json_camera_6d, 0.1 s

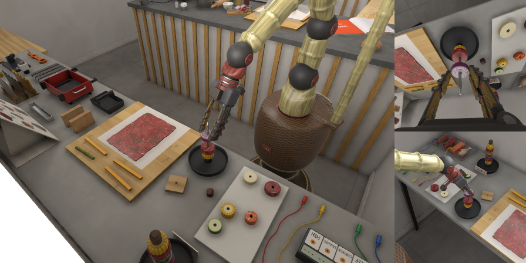R 40 -1 864, -34 85 39, 63 52 -58, 49. Base. Camera 759, -4 -73 -68
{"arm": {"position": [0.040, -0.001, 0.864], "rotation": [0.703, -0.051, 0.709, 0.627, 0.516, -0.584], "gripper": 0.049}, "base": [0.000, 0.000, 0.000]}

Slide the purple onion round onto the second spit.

{"arm": {"position": [0.041, 0.020, 0.884], "rotation": [0.702, -0.050, 0.710, 0.627, 0.515, -0.584], "gripper": 0.047}, "base": [0.000, 0.000, 0.000]}
